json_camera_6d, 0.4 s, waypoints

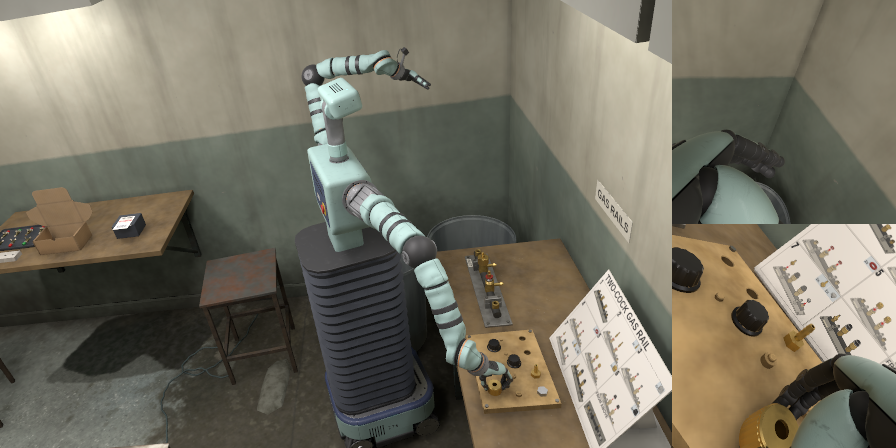R 455 464 1529, 16 84 53, 98 -20 2, 32, tips 13 16 104, 18 61 105, 4 61 105. L 349 -535 2048, 83 54 -10, -25 21 -94, 81, tips 13 10 103, 18 -89 104, 3 -89 105. Base. Camera 1287, -16 -83 -53
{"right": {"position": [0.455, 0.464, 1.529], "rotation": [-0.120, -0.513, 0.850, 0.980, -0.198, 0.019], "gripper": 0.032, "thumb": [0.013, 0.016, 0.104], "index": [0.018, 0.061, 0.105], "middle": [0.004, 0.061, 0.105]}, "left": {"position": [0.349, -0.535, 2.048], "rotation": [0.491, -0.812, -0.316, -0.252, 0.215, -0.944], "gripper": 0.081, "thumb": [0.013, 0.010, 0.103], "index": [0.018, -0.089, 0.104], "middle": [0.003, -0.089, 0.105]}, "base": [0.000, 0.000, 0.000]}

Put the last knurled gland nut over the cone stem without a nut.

{"right": {"position": [0.453, 0.419, 1.520], "rotation": [-0.179, -0.499, 0.848, 0.971, -0.227, 0.071], "gripper": 0.017, "thumb": [0.014, 0.035, 0.099], "index": [0.018, 0.048, 0.102], "middle": [0.004, 0.054, 0.103]}, "left": {"position": [0.349, -0.535, 2.049], "rotation": [0.491, -0.812, -0.315, -0.252, 0.214, -0.944], "gripper": 0.081, "thumb": [0.013, 0.010, 0.103], "index": [0.018, -0.089, 0.104], "middle": [0.003, -0.089, 0.105]}, "base": [0.000, 0.000, 0.000]}
